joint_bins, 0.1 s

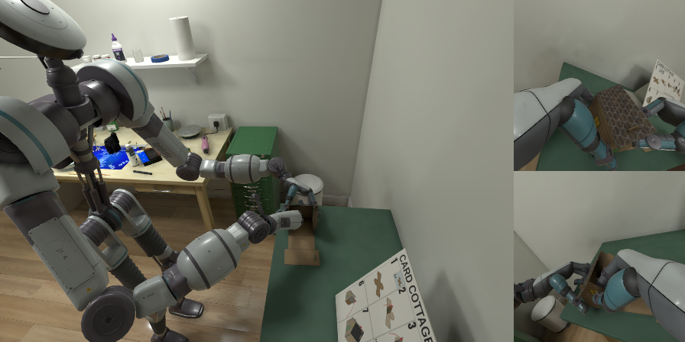R joints 45 23 -57 94 42 -36 62, 656 167 876, -12 76 -64, 99 14 -2, 0, tips 23 48 152, 31 64 154, 6 65 154. L joints 20 20 3 85 77 -54 6, 698 228 840, 9 -88 -48, -100 -10 0, 85, tips 21 14 152, 21 -129 153, 8 -55 93. Torso joints 551. Camera 783 -595 1651, -25 78 -58, 97 25 -8

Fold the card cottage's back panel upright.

128 128 128 128 128 128 128 0 128 128 128 128 128 128 128 128 128 128 128 128 128 128 128 128 181 128 128 128 128 128 128 128 128 128 128
